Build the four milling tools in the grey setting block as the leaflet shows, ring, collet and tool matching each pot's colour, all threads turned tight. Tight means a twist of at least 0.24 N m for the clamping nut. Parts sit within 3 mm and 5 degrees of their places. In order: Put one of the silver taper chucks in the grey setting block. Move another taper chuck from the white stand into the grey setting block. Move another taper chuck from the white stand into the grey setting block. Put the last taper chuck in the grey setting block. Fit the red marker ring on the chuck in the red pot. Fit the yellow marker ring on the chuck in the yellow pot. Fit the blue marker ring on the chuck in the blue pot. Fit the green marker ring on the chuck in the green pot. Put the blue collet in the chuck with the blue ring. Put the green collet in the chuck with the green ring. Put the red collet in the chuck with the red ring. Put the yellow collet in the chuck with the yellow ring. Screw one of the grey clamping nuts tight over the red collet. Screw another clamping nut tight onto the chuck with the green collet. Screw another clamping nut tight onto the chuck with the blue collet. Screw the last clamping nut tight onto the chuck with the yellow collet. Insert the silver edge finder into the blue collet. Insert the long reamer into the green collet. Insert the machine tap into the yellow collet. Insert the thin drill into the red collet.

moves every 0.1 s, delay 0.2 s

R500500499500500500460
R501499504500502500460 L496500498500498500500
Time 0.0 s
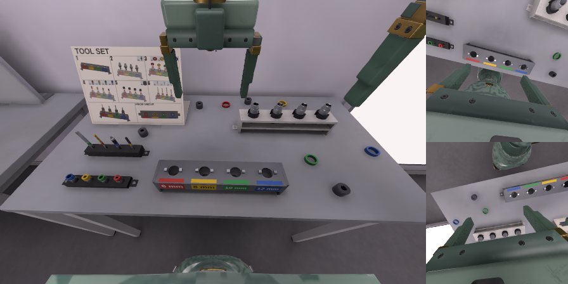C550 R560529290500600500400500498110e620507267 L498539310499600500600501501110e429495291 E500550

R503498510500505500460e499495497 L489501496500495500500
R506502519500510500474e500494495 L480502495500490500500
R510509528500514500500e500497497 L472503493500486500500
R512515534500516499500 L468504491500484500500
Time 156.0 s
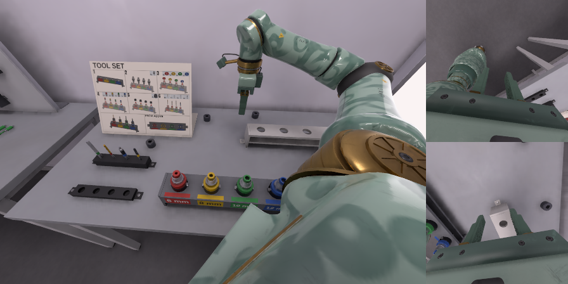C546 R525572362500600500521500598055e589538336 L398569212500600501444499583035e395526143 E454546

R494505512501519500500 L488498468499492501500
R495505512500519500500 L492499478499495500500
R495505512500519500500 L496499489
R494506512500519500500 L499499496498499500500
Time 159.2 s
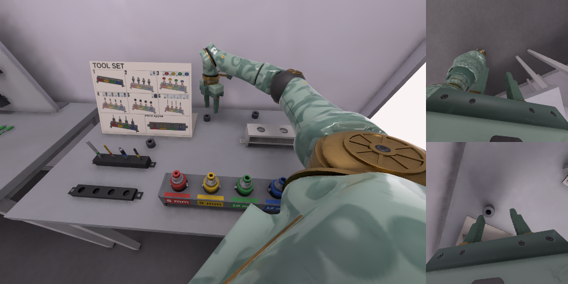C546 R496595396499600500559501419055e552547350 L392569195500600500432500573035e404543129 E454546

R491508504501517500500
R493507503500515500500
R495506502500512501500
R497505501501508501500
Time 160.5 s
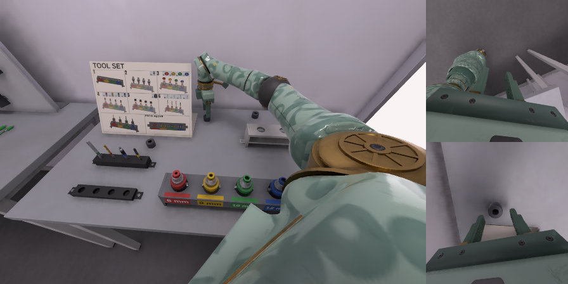C546 R490603399499600500525500403055e544552350 L392569195500600500432500573035e404543130 E454546

R500515500
R500507500
hold
hold
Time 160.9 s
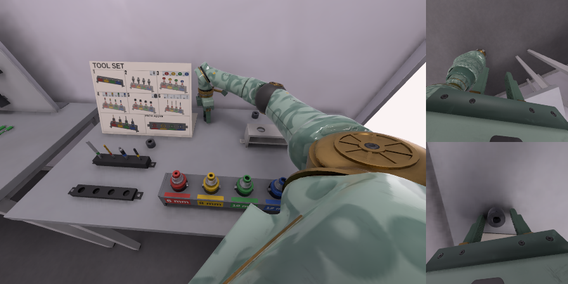C546 R490610399498600500525500403055e542556349 L392569195500600500432500573035e404543129 E454546

R501500500500500500460
R501500500500500500460
R500500499500500500460
R500499499500500500490
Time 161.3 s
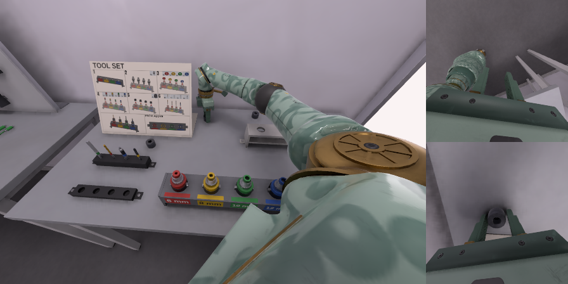C546 R490611400498600500525500403035e542556349 L392569195500600500432500573035e404543130 E454546

R500499500500500500490
R501499500500500500490
hold
hold
hold
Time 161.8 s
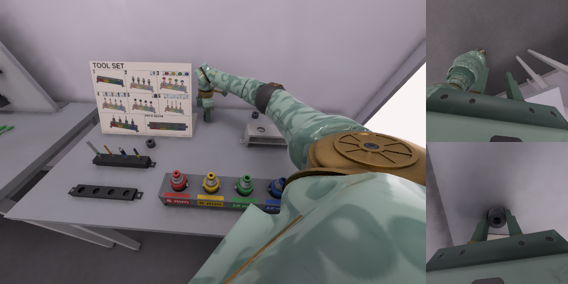C546 R490611399498600500525500403035e542556349 L392569195500600500432500573035e404543129 E454546

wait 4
R499499499
hold
hold
R500499500
hold
hold
R503497500
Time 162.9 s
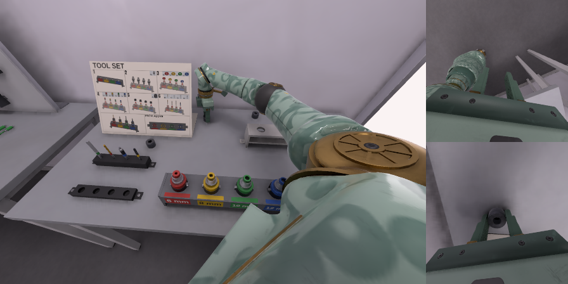C546 R490611399498600500525500403035e542556349 L392569195500600500432500573035e404543129 E454546

R505495499
R506490497
R505484493
R511478482
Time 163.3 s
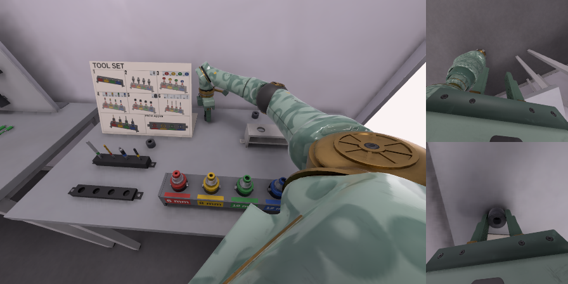C546 R491610399498600500525500403035e543556349 L392569195500600500432500573035e404543129 E454546

R516475470
R520475461
R519476456
R516478453
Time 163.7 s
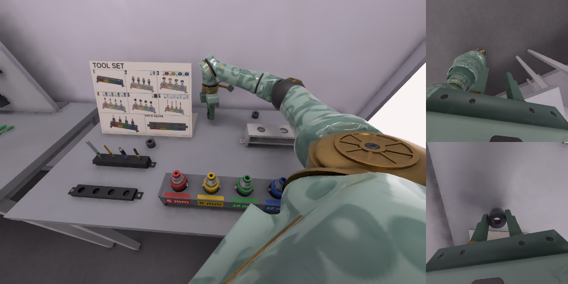C546 R496601390498600501525501403035e554553349 L392569195500600500432500573035e404543129 E454546

R513478450
R510479449
R506479450499499500500
R503483456499496500500
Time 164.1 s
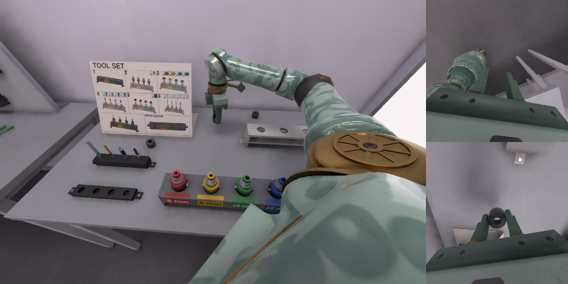C546 R503592370499600501526501403035e569549345 L392569195500600500432500573035e404543129 E454546

R501487465498491500500
R499491476498486500500
R499494485499483500500
R499496489499481500500
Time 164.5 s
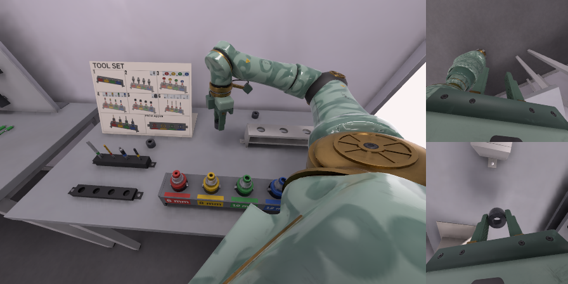C546 R504585353499600500534500406035e575546344 L392569195500600500432500573035e404543130 E454546

R499496490499481500500
R499496490499481500500
R499496490500481499500
R499496490500481499500
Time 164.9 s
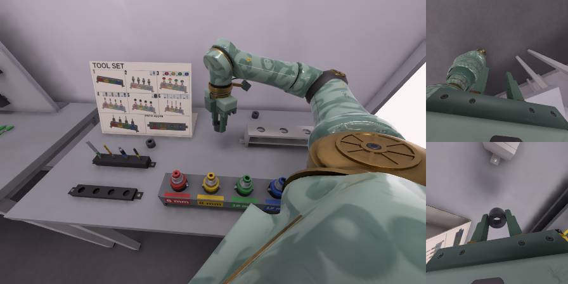C546 R504584349499600499556500417035e575545344 L392569195500600500432500573035e404543130 E454546

R499496490500481500500
R499496490499481500500
R499496490499481500500
R498496490500481499500
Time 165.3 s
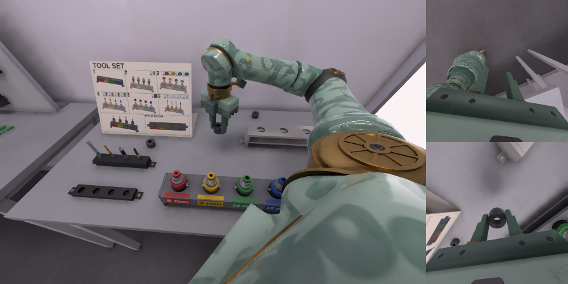C546 R504582344500600499579499439035e574545344 L392569195500600500432500573035e404543130 E454546

R498496490500482499500
R498496490500481499500
R498496490499482500500
R498496490500481500500
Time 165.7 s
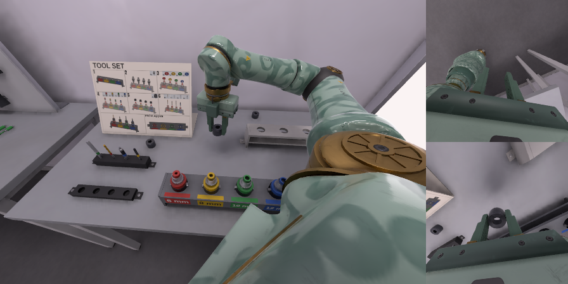C546 R503581340502600499593498463035e572544345 L392569195500600500432500573035e404543130 E454546

R498496490500481500500
R498497490500481499500e495494502
R497497491500482499500
R497496491500481500500
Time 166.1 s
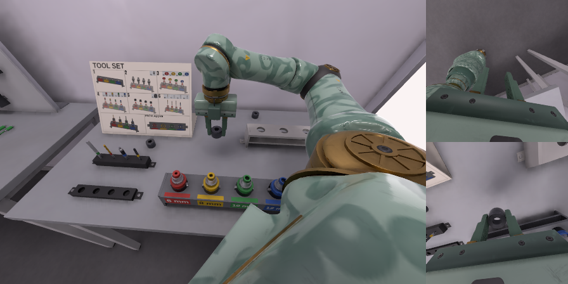C546 R502580336503600500600497491035e570543346 L392569195500600500432500573035e404543130 E454546

R497496490500481500500
R497496490500481500500
R497497491500482499500
R497496491500482499500
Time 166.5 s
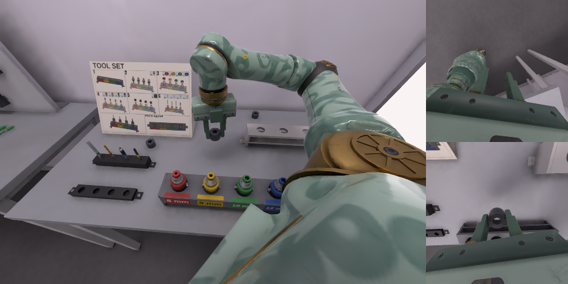C546 R501579332503600501599497516035e567541346 L392569195500600500432500573035e404543129 E454546

R497496491500481500500
R497497491500481500500
R496497491500481499500
R496497491500482499500
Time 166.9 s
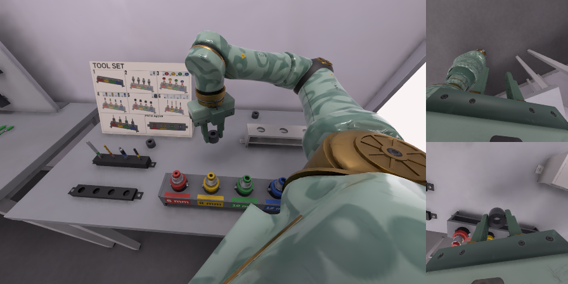C546 R499578329504600502591495542035e565540347 L392569195500600500432500573035e404543129 E454546

R496496491501482500500
R496496491501481500500
R496497490500481500500
R495497491500481500500
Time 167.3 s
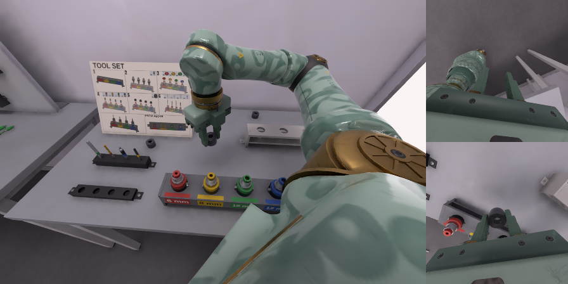C546 R498576324504600505573494568035e561538348 L392569195500600500432500573035e404543129 E454546

R495497492500481500500
R495497491500481500500
R495497491501482500500
R495497491501482500500
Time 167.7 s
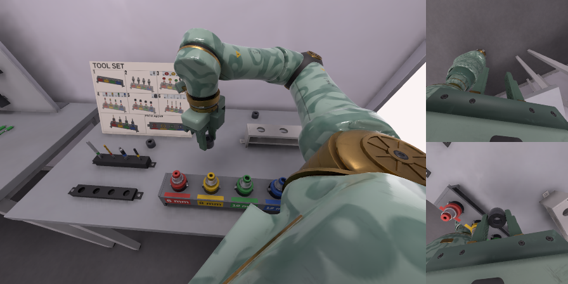C546 R496575321503600506554493584035e557537349 L392569195500600500432500573035e404543130 E454546

R495497492500481500500
R495497491500481500500
R494497491501481500500
R494497491501481500500
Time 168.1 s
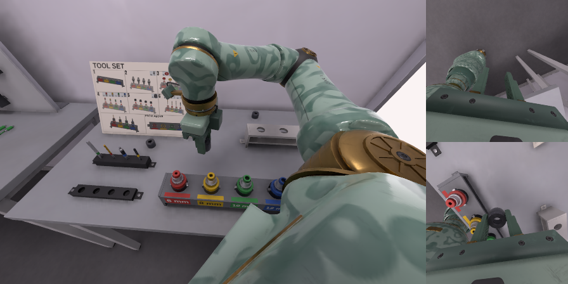C546 R494574318502600508528492596035e553535350 L392569195500600500432500573035e404543130 E454546

R494497492500481500500
R494498492500482500500
R494498492501481500500
R494497492501481501500
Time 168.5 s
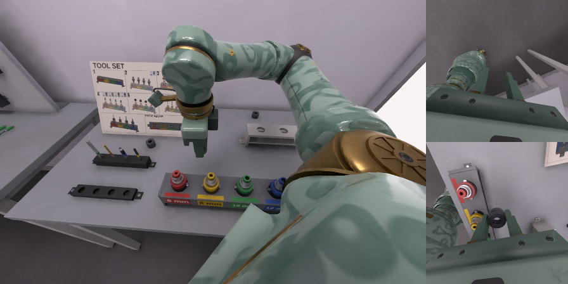C546 R491574314500600509501491600035e549533350 L392569195500600500432500573035e404543130 E454546

R493497491500482501500
R493498491500482500500
R494498492501481500500
R493498492501481501500
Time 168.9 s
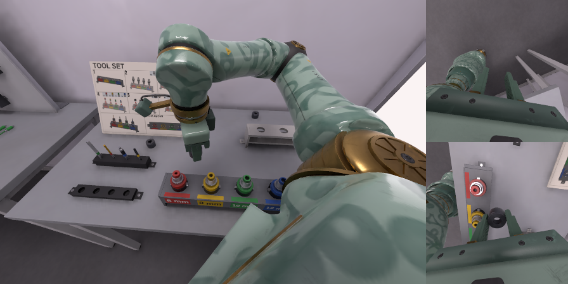C546 R488573310496599509470490595035e545531350 L392569195500600500432500573035e404543130 E454546

R493498492500481501500
R493498492500481500500
R493498492500482500500
R493498492501482501500
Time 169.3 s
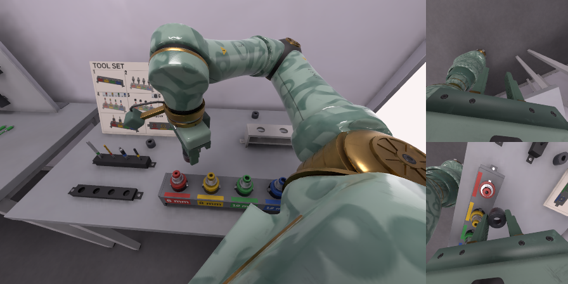C546 R485572307493599509447489584035e541530350 L392569195500600500432500573035e404543130 E454546

R493498492501481501500
R493499492500481501500
R492499493500481501500
R492499493500482501500
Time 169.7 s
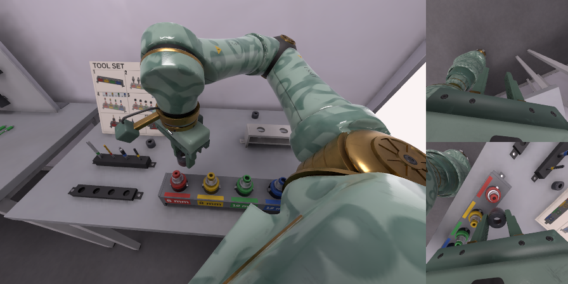C546 R482572303490599508424487563035e538529349 L392569195500600500432500573035e404543130 E454546

R493500493500482501500
R493501493500483500500
R494501494500485500500
R497500496500491501500
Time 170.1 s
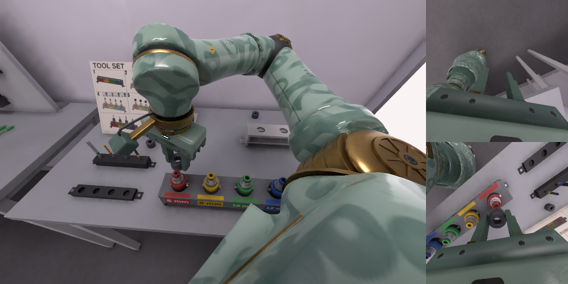C546 R479572301488599505411487543035e535528349 L392569195500600500432500573035e404543130 E454546

hold
hold
hold
R499501499500497500500
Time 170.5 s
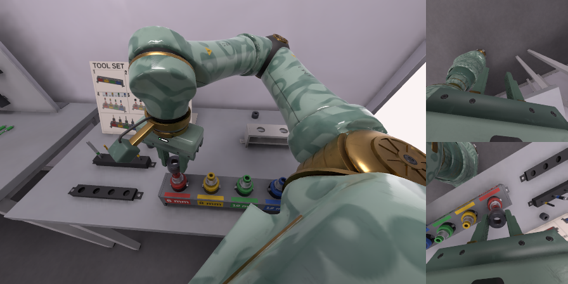C546 R477572299486599504406486530035e533528349 L392569195500600500432500573035e404543130 E454546

R499502499501495500500
R499501499501496500500
hold
hold
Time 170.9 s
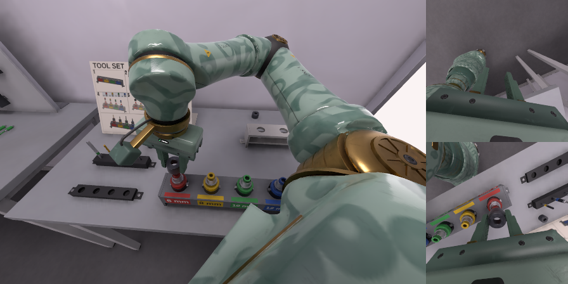C546 R477573299486599504405486526035e533528349 L392569195500600500432500573035e404543130 E454546

hold
R501507500
R501514500
R501515500
R501512500
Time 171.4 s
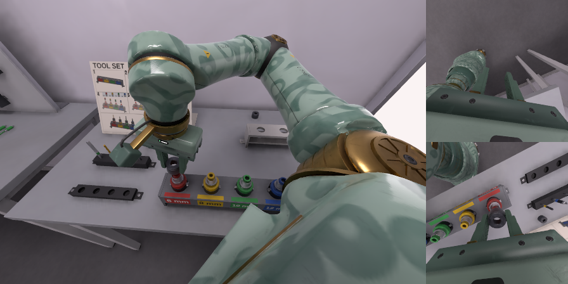C546 R476574299486599504404486525035e533529349 L392569195500600500432500573035e404543130 E454546

R501508499
R500505499
R500503500
R499501500
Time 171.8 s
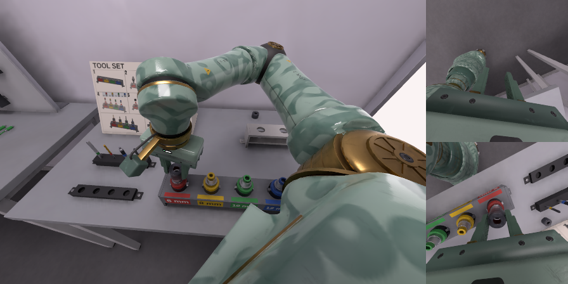C546 R476580299486599504404486525035e533532349 L392569195500600500432500573035e404543130 E454546

hold
R499500500499500499500
R500501500499500496500
R500502500498500493500
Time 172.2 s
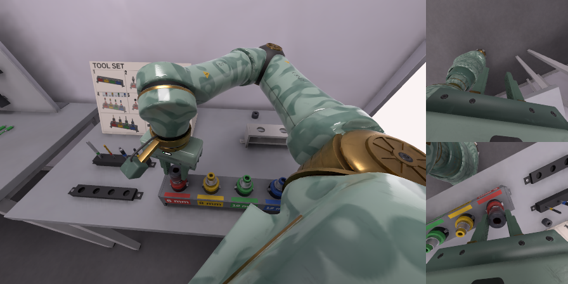C546 R476581299486599504404486525035e533533349 L392569195500600500432500573035e404543130 E454546

R500502500498500492500
R501503500498500492500
R501504499
R501503499
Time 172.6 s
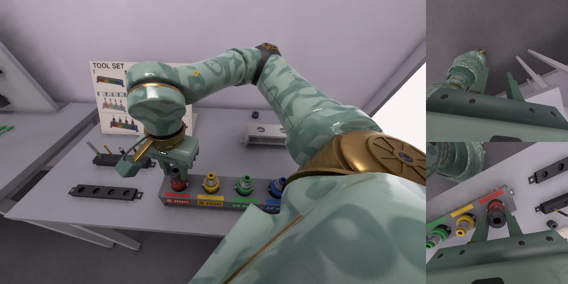C546 R476581299495600501403495525035e530532349 L392569195500600500432500573035e404543130 E454546

R501501500500500500500
R501501500
hold
hold
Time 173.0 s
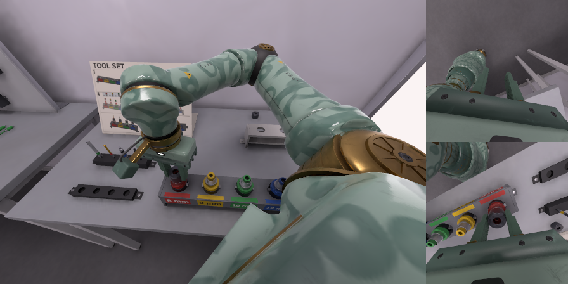C546 R476583299499600500403499525035e528533349 L392569195500600500432500573035e404543130 E454546

R501501500500512500500
R501501500500526500500
R501501500500539500500
R501501500500548499500
R501501500499553499500
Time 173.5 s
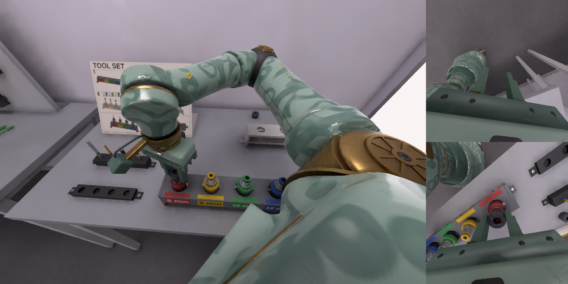C546 R476583299499600500412499548035e528534349 L392569195500600500432500573035e404543130 E454546

R501501500499554500500
R501501499500554500500
R501501499500554500500
R501501499499554500500e497518499
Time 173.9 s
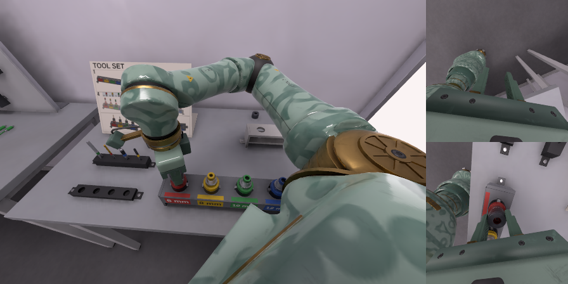C546 R476583299499600500462500592035e528538349 L392569195500600500432500573035e404543130 E454546

R500501500499554500500
R500501500499554500500
R500501499499554500500
R500501499499554500500
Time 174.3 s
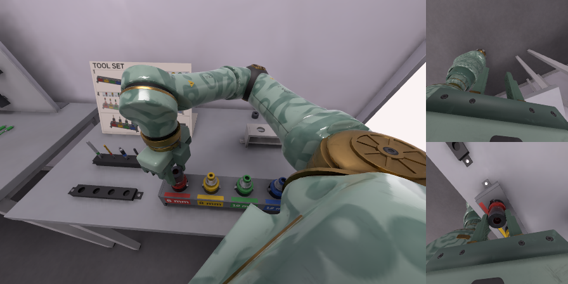C546 R476583299499600500547500588035e526544348 L392569195500600500432500573035e404543130 E454546

R500500499499553500500
R500500499500554500500e498510499
R500500499500554500500e500504500
R500500499499553500500e501500500
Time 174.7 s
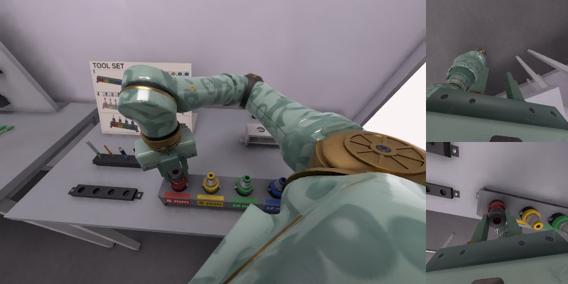C546 R476583299500600500596500528035e525549348 L392569195500600500432500573035e404543129 E454546

R500500499499553500500e501501500
R500500499500553500500e500502500
R500500499500552500500
R500500499499542500500
